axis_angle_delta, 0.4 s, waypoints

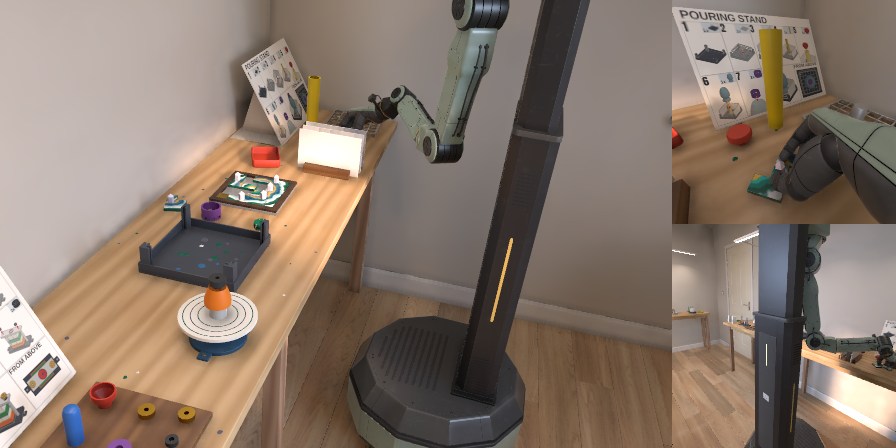R 493 -337 828, 42 39 -82, 69 -72 0, 11, tips 19 35 148, 20 78 150, 8 53 89, -13 49 79. Base. Camera -49 1693 1678, 22 -84 -49, -95 -30 8

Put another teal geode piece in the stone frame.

position: 0.0 0.0 0.0; gripper: 0.2; thumb: 0.0 0.6 0.0; index: 0.1 -0.8 0.0; middle: 0.0 -0.1 -0.1; ring: 0.0 0.0 0.0
base: 0.0 0.0 0.0
